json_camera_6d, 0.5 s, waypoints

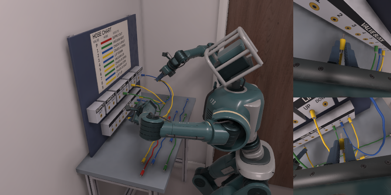R 73 -115 1448, -57 55 61, 52 -33 79, 13. L -88 118 1350, -49 32 81, 26 -83 49, 13. Base. Camera 1618, -5 -89 -44
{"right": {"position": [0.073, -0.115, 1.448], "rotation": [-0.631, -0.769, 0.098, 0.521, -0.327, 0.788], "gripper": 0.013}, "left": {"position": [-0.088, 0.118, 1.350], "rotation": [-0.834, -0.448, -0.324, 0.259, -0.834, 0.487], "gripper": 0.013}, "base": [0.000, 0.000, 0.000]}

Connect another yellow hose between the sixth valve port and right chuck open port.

{"right": {"position": [0.018, -0.144, 1.523], "rotation": [-0.691, -0.723, -0.013, 0.347, -0.348, 0.871], "gripper": 0.000}, "left": {"position": [-0.052, 0.068, 1.459], "rotation": [-0.833, -0.449, -0.324, 0.262, -0.835, 0.484], "gripper": 0.000}, "base": [0.000, 0.000, 0.000]}
